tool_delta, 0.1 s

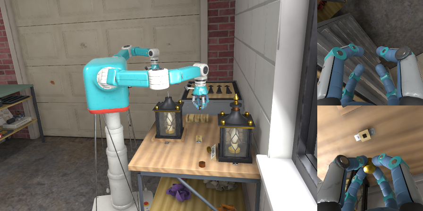R 212 448 1355, 0 100 1, 98 -1 21, 15, tips 0 -15 122, 13 0 122, 0 14 122, -15 0 123. L -49 409 2018, 0 100 1, -100 -1 7, 33, tips 0 23 123, 23 0 123, 0 -23 123, -23 0 123. Base. Camera 645, -2 30 95, 100 6 0

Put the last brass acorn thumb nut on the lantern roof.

R530470472500500488485t500521487i473500480m500470479r529500480 L500500500500500500501i501500500m500500500r500500500 B500500500
